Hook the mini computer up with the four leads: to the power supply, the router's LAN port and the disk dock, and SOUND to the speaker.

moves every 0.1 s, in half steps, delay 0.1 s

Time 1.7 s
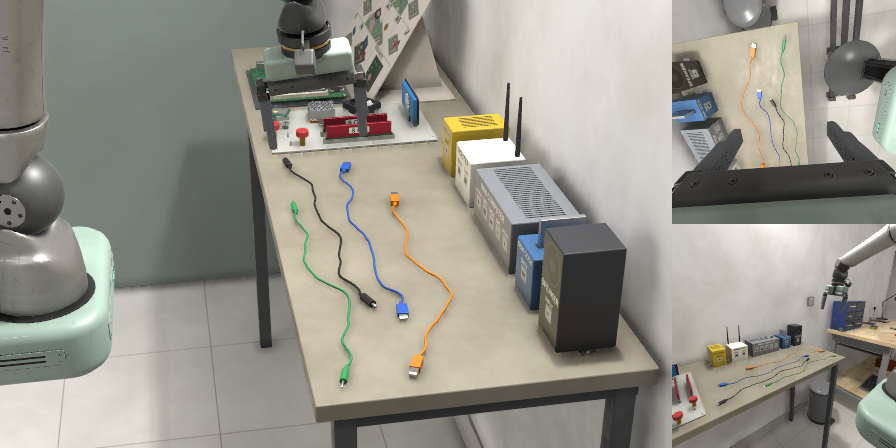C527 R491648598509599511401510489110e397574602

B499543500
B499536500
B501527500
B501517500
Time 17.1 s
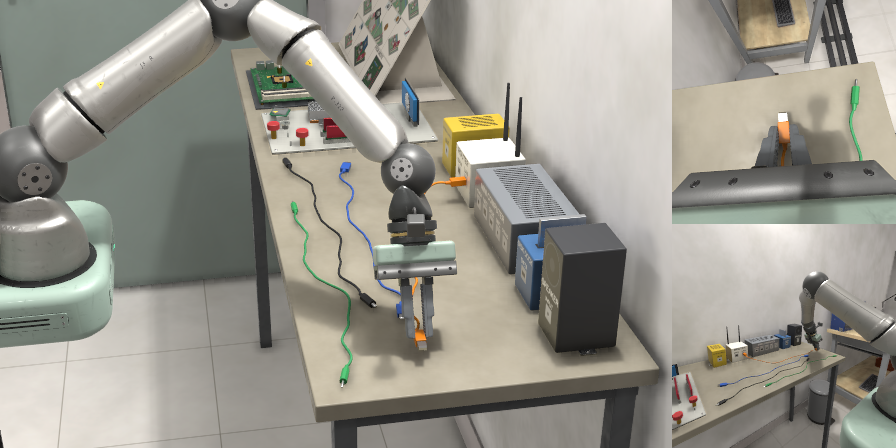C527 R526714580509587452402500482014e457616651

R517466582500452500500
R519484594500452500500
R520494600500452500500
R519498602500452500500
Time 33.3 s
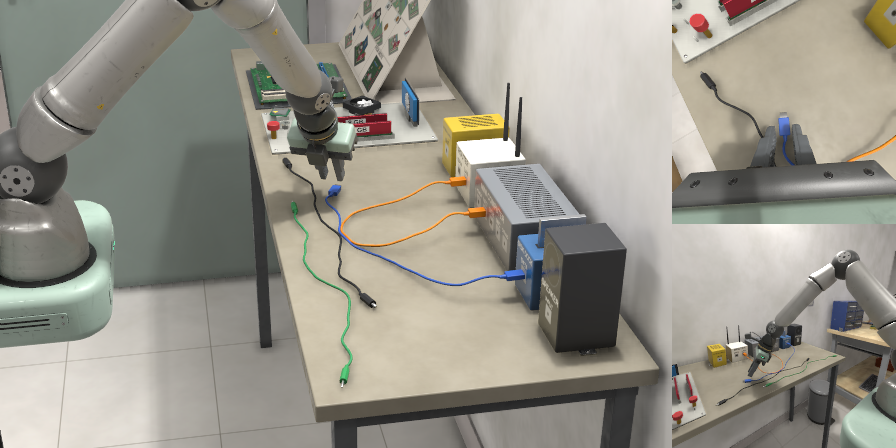C527 R495717708515588546595500470021e451601628

R502528508
R501524506500500500500
R501516506
R500506502
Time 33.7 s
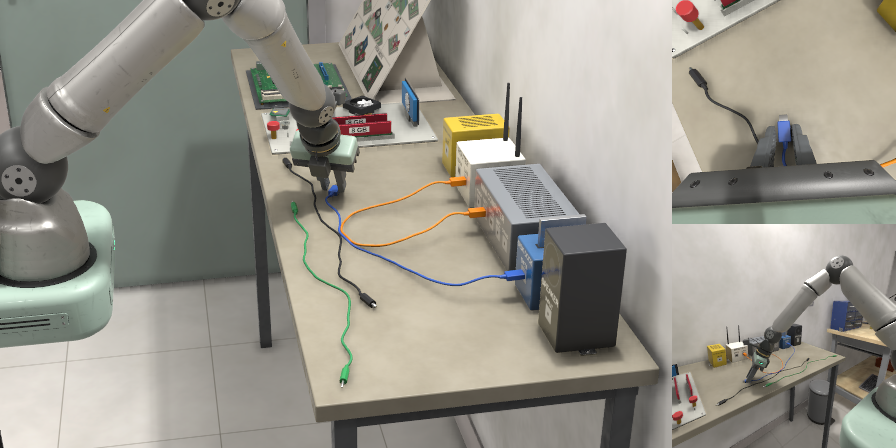C527 R495722709514587546596500470021e454605630

R500502500
hold
hold
R500500500500500500479
hold
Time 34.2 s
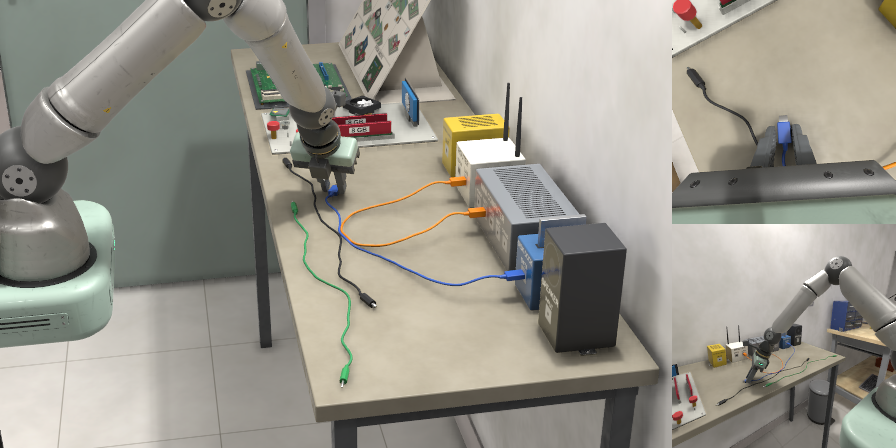C527 R495722709514587546595500470021e454605630

hold
hold
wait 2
R502476498500504500500
R503452495500512500500
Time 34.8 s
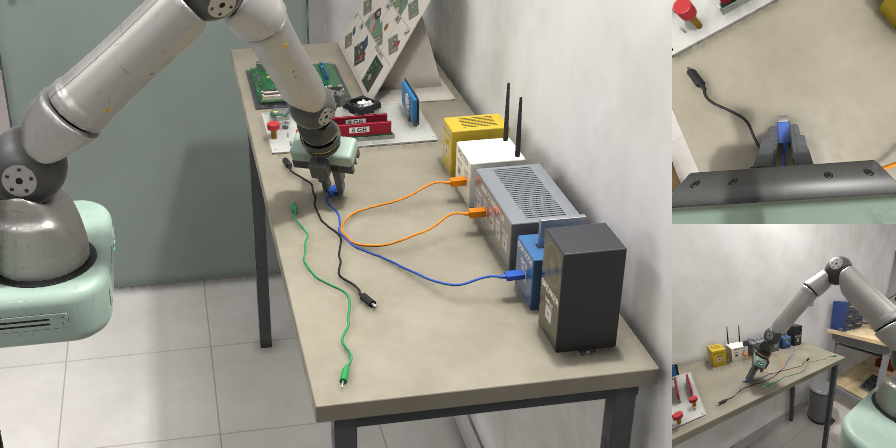C527 R495722709514587546595501470016e453603629

R513434485500522500500
R522430479500528500500
R517454482500520500500
R505484495
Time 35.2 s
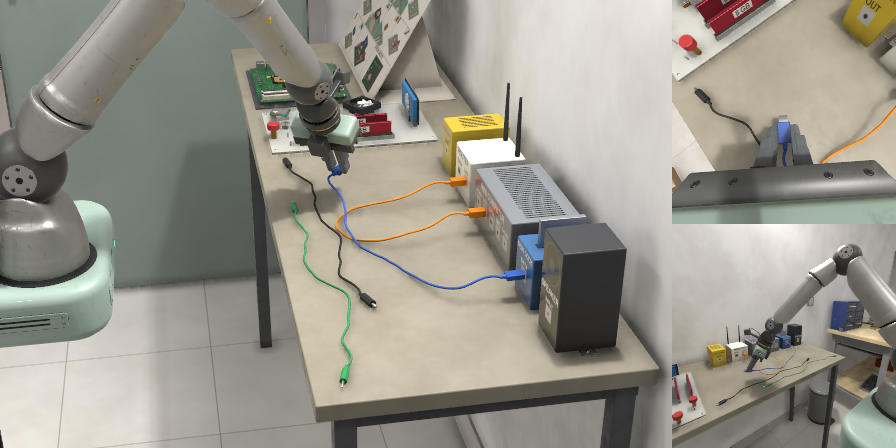C527 R498707706522587544589500454016e443594629

hold
hold
R512490487500504500500
R527482472500512500500
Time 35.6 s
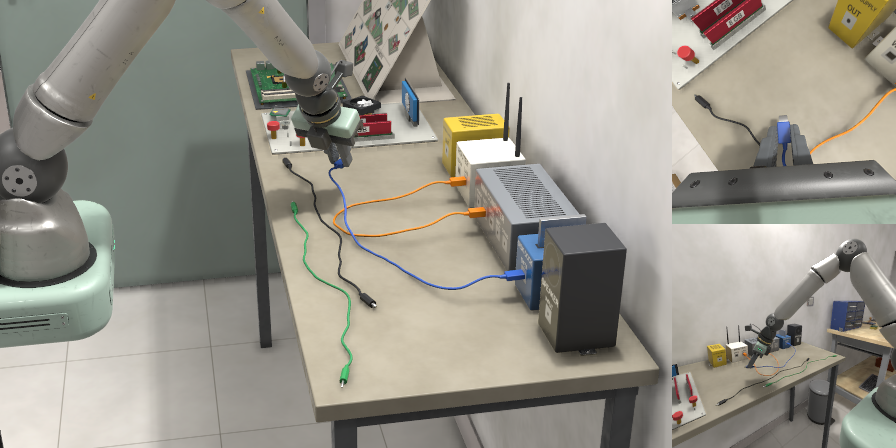C527 R499707705522587543588500453016e442594629

R541484453500522500500
R555492438498530500500
R565496428498534500500
R568498423500534500500
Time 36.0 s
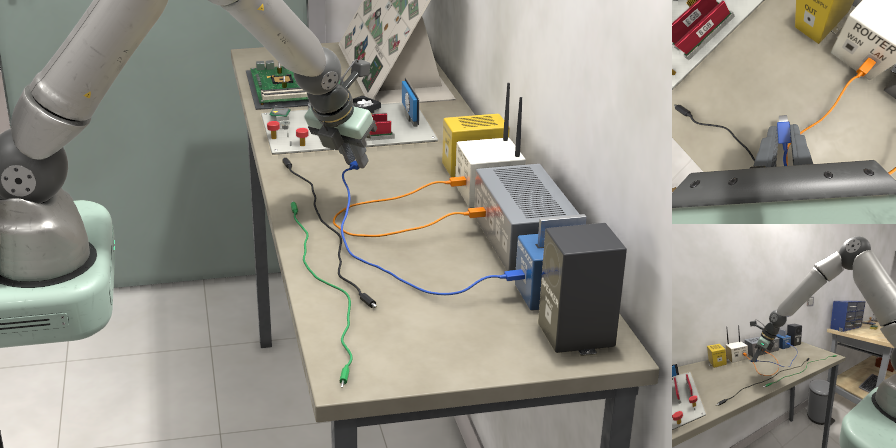C527 R509704694530588538578500438016e441592627

R570500423500536498500
R570502423500536498500
R568500423500534500500
R568500421500534500500
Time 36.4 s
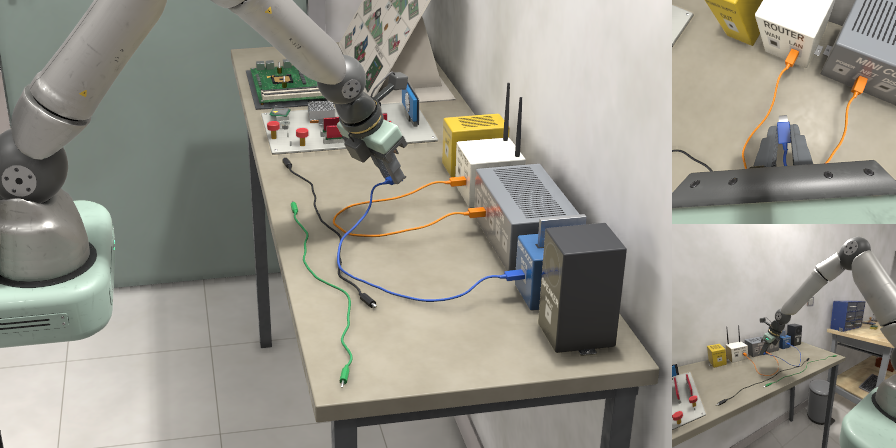C527 R525704677539588528558500419016e442594627

R569504425498536500500
R570512431498536500500
R568524443500534498500
R563532457500532498500
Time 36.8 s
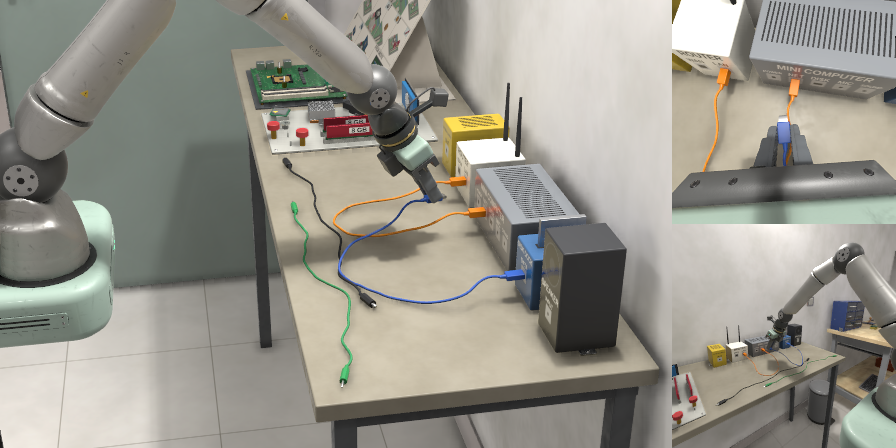C527 R541706660545588516534500406016e448599630

R549534478500528498500
R529530494500520498500
R515516501498510500500
R504504501
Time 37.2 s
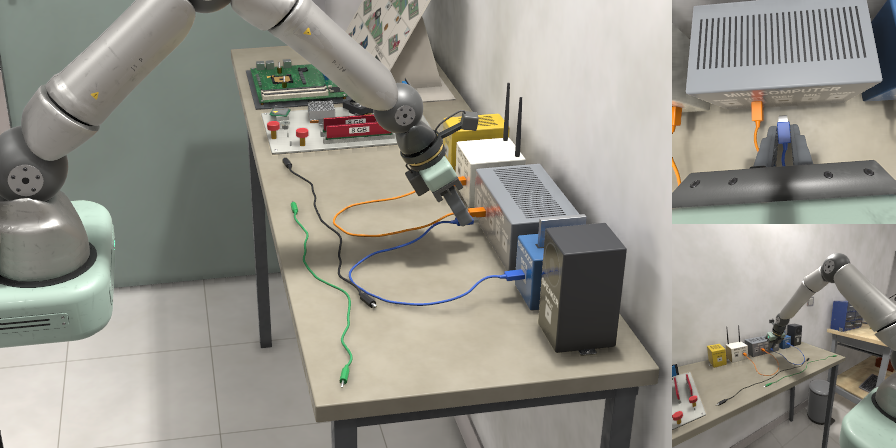C527 R550712656548588508517500401016e453605637

R498500500500500500500
hold
R502502500
R508502500
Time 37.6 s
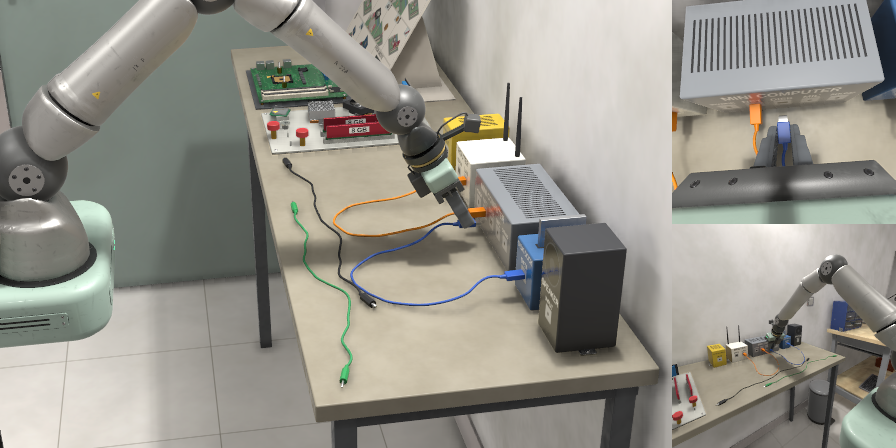C527 R550712656548588507516500401016e453605638

R515502501502500500500
R516500501
R516500501
R513500504
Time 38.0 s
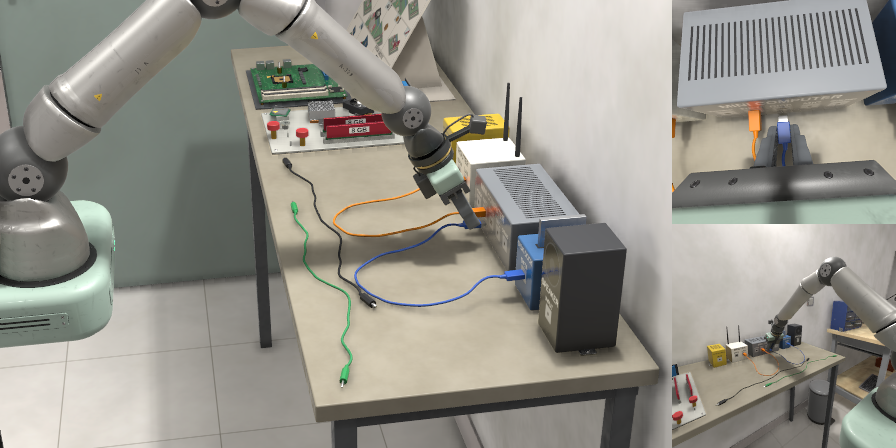C527 R553713656548587508516500401016e455607637

R513500504
R515500503
R519500502
R521500502
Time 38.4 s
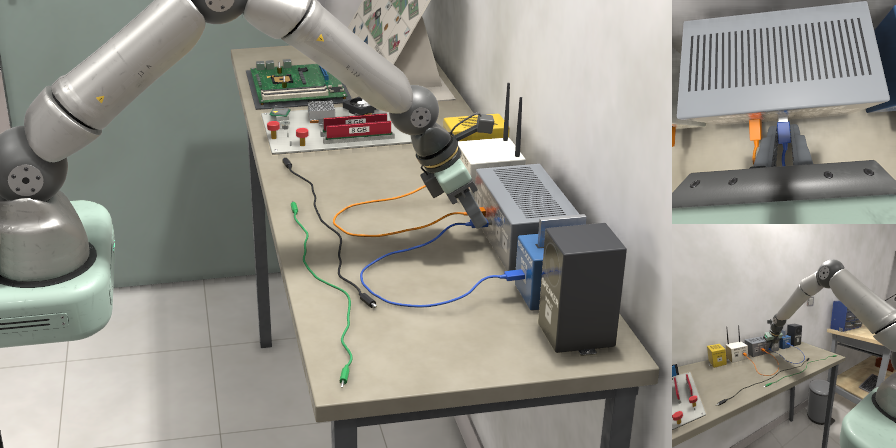C527 R556713657547588508516500401016e456609637

R523500503
hold
hold
R506500501
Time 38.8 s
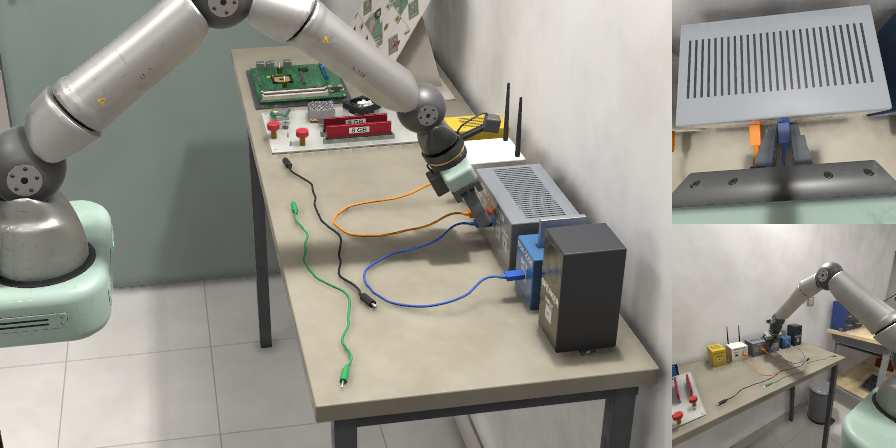C527 R557713657546589508516500401016e457610637

R498500500
R496500501
hold
hold
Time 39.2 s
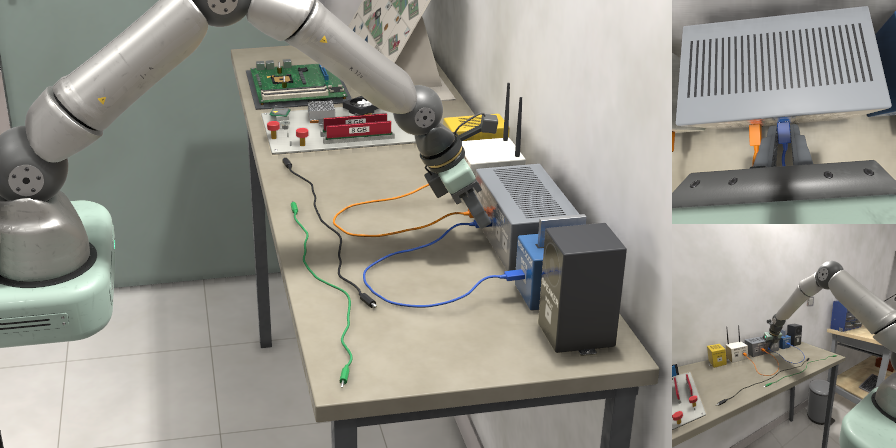C527 R557713657548587508516500401016e456609637

R500500500500500500500
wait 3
R500500500500500500513
R498500500
hold
hold
